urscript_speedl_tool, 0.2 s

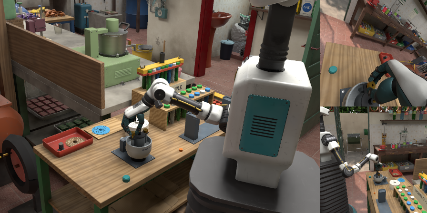R -72 726 1253, -1 100 0, -99 -1 -14, 13, tips 15 32 124, 23 59 125, 7 61 125, -10 42 56, -22 42 50. Base. Camera 881, 3 43 90, 100 -6 0

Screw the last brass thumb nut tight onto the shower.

speedl(in_tool([0.004, 0.004, 0.010, 0.00, 0.00, -0.02]), a=5)
rq_move(255)
set_thumb([0.000, 0.000, 0.000])
set_index([0.002, 0.005, -0.001])
set_middle([0.000, 0.000, 0.000])
set_ring([-0.005, 0.004, 0.001])
set_little([0.000, 0.000, 0.000])
set_base([0.000, 0.000, 0.00])
